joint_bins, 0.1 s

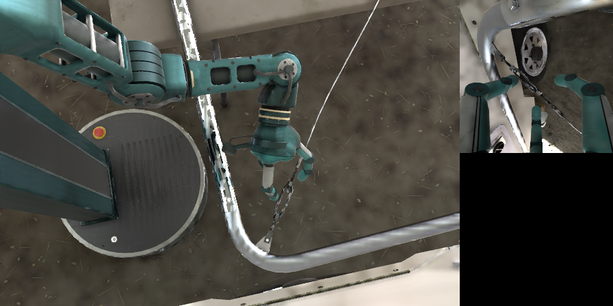R joints 1 15 65 -64 -102 -50, 433 -182 783, 9 -54 -84, 57 72 -40, 71, tips 0 -44 152, 38 22 153, -38 22 153. Torso joints 716. Camera 293 -299 1618, 5 23 -97, 98 -21 0

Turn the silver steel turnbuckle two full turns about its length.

128 131 117 129 133 135 124 128 128 128 128 128 128 128 128 128 128
